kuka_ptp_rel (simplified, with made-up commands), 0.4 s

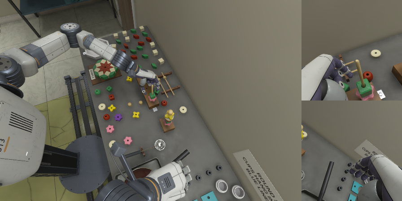R joints 100 52 -81 107 -104 78 -136, 574 -199 278, 0 0 -100, 98 20 0, 70, tips 15 5 124, 21 89 126, 4 90 126, -12 90 121, -28 92 108. L joints 63 56 -67 108 51 -56 75, 602 196 104, 8 -43 -90, -98 -20 1, 35, tips 15 -12 125, 15 -80 126, 7 -44 67, -10 -41 59, -22 -41 54. Torso joints 665. Camera 536 -194 773, 7 44 -89, 98 -18 -1

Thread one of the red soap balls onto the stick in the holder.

R: PTP_REL {A1 -0.01, A2 0.05, A3 0.01, A4 0.01, A5 0.02, A6 -0.03, A7 -0.03}
R: GRIP(70.0)
L: PTP_REL {A1 1.03, A2 -0.29, A3 -0.22, A4 -13.50, A5 21.43, A6 8.17, A7 -32.17}
L: GRIP(39.9)
L: SET_middle({middle_x -0.8, middle_y 0.9, middle_z 5.4})
L: SET_ring({ring_x 0.1, ring_y 0.6, ring_z 3.9})
L: SET_little({little_x 0.0, little_y 0.7, little_z 3.7})
